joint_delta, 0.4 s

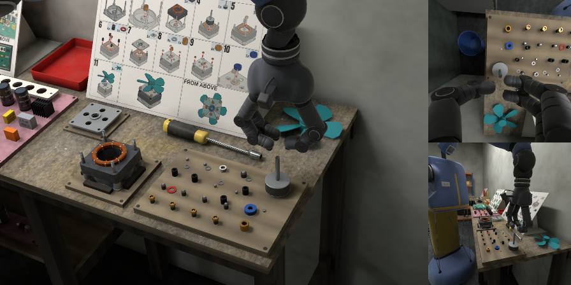R joints 114 14 -126 75 -67 31 1, 926 -91 98, -1 0 -100, -85 53 1, 13, tips 0 -19 157, 15 16 159, -15 17 159. Torso joints 576. Camera 787 -917 766, 2 79 -62, 99 -9 -7

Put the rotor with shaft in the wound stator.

R498501501503502496503503t500499501i500502501m500502501
